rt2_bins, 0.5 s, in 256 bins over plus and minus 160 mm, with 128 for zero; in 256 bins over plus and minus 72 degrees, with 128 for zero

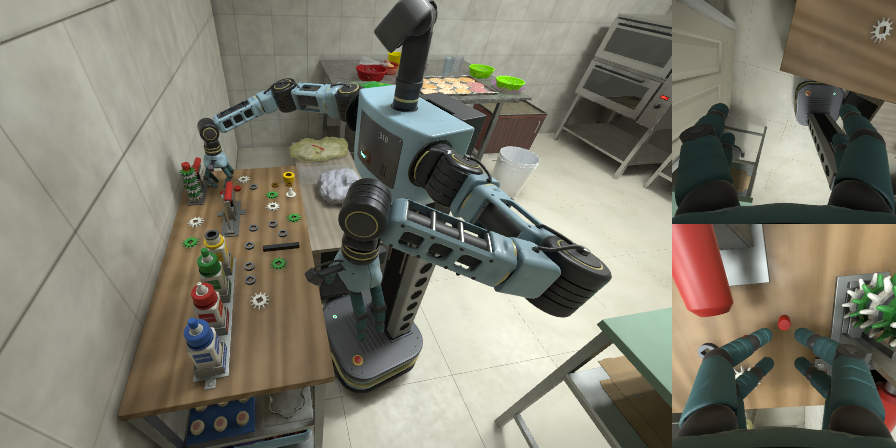R 497 -498 914, 0 0 -100, 95 -32 0, 22, tips 19 -20 131, 19 19 131, -19 20 130, -19 -20 130. L 362 340 1140, 0 0 -100, 0 -100 0, 112, tips 19 66 131, 19 -66 131, -19 -66 131, -19 66 131. Base. Camera 555 617 1628, -35 -66 -66, -90 43 5

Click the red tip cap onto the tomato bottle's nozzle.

0 128 128 104 128 128 128 205 128 126 129 128 133 130 128 133 130 128 123 130 128 128 128 128 128 128 0 128 128 128 128 128 128 128 128 128 128 128 128 128 128 128
